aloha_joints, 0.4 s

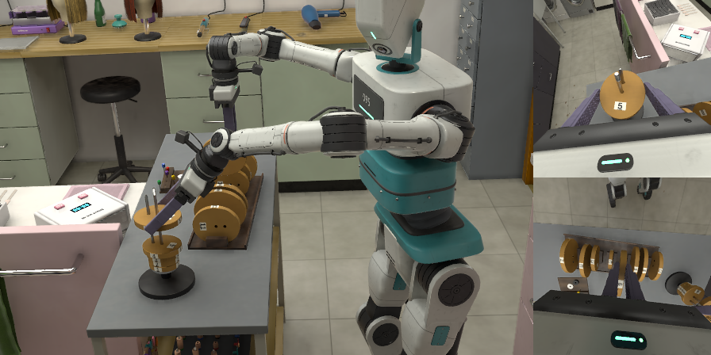R joints 102 43 -83 98 103 -103 -103, 456 -198 235, -2 3 -100, 34 94 2, 14. L joints 110 23 -119 84 -105 39 54, 687 67 191, 66 -24 -71, -35 -94 0, 101. Torso joints 402. Base. Camera 725 1531 994, -18 -88 -45, -97 23 -6
[1.920, 0.408, -2.070, 1.463, -1.836, 0.681, 0.947, 0.79, 1.779, 0.749, -1.446, 1.710, 1.792, -1.796, -1.794, 0.11, 0.402, 0.000, 0.000, 0.000]

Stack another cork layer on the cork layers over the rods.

[1.824, 0.387, -2.123, 1.455, -2.003, 0.608, 1.086, 0.69, 1.753, 0.686, -1.366, 1.660, 1.949, -1.722, -1.650, 0.00, 0.403, 0.000, 0.000, 0.000]
